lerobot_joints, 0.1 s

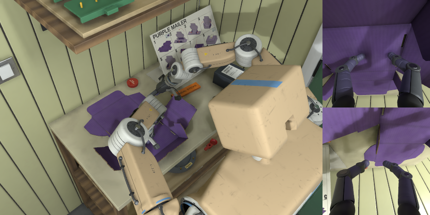R joints 107 17 -117 77 -46 -3 60, 598 -143 110, 52 19 -83, -11 98 15, 32, tips 0 -25 146, 0 24 147. L joints 101 -13 -120 64 -62 10 80, 473 34 19, 21 1 -98, -1 100 1, 55, tips 0 36 146, 0 -35 146. Torso joints 482. Base. Camera -123 451 1053, 50 -45 -74, -67 -75 0
{"right_j1.pos": 107.0, "right_j2.pos": 16.8, "right_j3.pos": -117.3, "right_j4.pos": 77.0, "right_j5.pos": -45.9, "right_j6.pos": -3.2, "right_j7.pos": 59.9, "right_grip.pos": 25, "right_thumb_x.pos": 0.0, "right_thumb_y.pos": -24.6, "right_thumb_z.pos": 145.8, "right_index_x.pos": 0.0, "right_index_y.pos": 23.6, "right_index_z.pos": 146.8, "left_j1.pos": 100.8, "left_j2.pos": -12.6, "left_j3.pos": -120.5, "left_j4.pos": 64.1, "left_j5.pos": -62.1, "left_j6.pos": 9.7, "left_j7.pos": 80.3, "left_grip.pos": 43, "left_thumb_x.pos": 0.0, "left_thumb_y.pos": 36.1, "left_thumb_z.pos": 146.1, "left_index_x.pos": 0.0, "left_index_y.pos": -35.2, "left_index_z.pos": 146.3, "t1.pos": 481.9, "forward.pos": 0.0, "left.pos": 0.0, "turn_left.pos": 0.0}

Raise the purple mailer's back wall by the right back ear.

{"right_j1.pos": 104.2, "right_j2.pos": 15.0, "right_j3.pos": -120.2, "right_j4.pos": 73.6, "right_j5.pos": -41.5, "right_j6.pos": -3.9, "right_j7.pos": 58.9, "right_grip.pos": 24, "right_thumb_x.pos": 0.0, "right_thumb_y.pos": -23.6, "right_thumb_z.pos": 145.8, "right_index_x.pos": 0.0, "right_index_y.pos": 22.6, "right_index_z.pos": 146.8, "left_j1.pos": 99.6, "left_j2.pos": -14.6, "left_j3.pos": -122.0, "left_j4.pos": 61.6, "left_j5.pos": -62.5, "left_j6.pos": 10.3, "left_j7.pos": 79.9, "left_grip.pos": 57, "left_thumb_x.pos": 0.0, "left_thumb_y.pos": 36.0, "left_thumb_z.pos": 146.2, "left_index_x.pos": 0.0, "left_index_y.pos": -52.3, "left_index_z.pos": 149.1, "t1.pos": 481.2, "forward.pos": -0.1, "left.pos": 0.0, "turn_left.pos": 0.0}
